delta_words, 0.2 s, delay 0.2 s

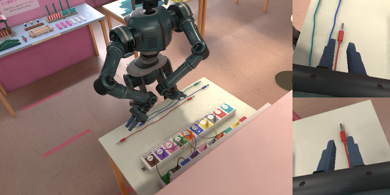R -193 1038 863, -65 62 -44, -56 1 83, 22. L 138 1038 1106, 62 66 43, 58 0 -81, 23. Base. Camera 1119, -6 68 73, 100 9 0

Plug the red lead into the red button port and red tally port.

R left 16 down 11 near 11 ccw 1 L right 19 down 7 away 12 B500500500
